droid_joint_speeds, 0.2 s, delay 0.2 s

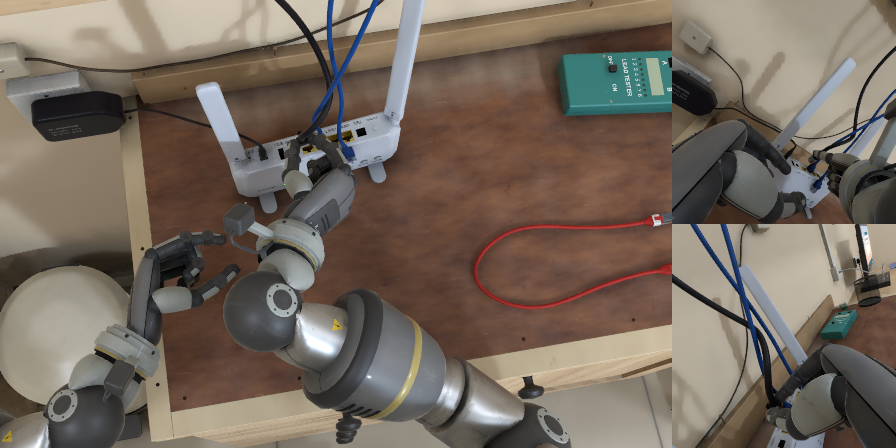R joints 56 23 -46 114 -25 -98 137, 693 -136 132, 89 17 -42, 19 -98 0, 0, tips 13 30 104, 13 49 105, 5 37 57, -8 33 50, -18 33 46. L joints 59 41 -65 124 -12 -36 149, 589 -35 128, 25 -96 -14, -97 -25 0, 11, tips 13 -22 105, 13 -56 105, 5 -36 63, -8 -34 55, -18 -32 50. Torso joints 194. Camera 366 -114 916, 29 -5 -96, -17 -99 0

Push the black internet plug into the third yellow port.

[0.01, 0.11, 0.11, 0.29, 0.43, -0.24, -0.46, 1.00, 0.000, 0.000, 0.000, 0.000, 0.000, 0.000, 0.000, 0.000, -0.007, 0.000, 0.000, 0.000, 0.000, 0.000, 0.000, 0.00, 0.00, 0.00, 0.00, 0.00, -0.01, 0.00, 0.86, 0.000, 0.000, 0.000, 0.000, 0.000, 0.000, 0.000, 0.000, 0.000, 0.000, 0.000, 0.000, 0.000, 0.000, 0.000, 0.000]
